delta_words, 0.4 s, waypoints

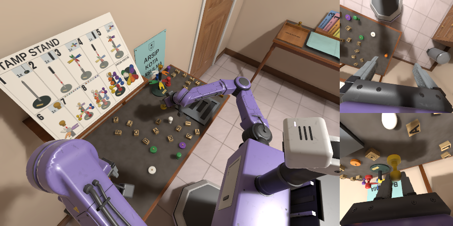R 24 775 646, -45 74 50, -75 0 -66, 27. L -140 477 85, 0 100 0, -41 0 -91, 94. Base. Camera 1673, 6 81 58, 100 -8 0

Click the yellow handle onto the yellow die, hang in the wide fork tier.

R right 31 up 3 away 130 cw 27 close 27 L right 0 B500500500
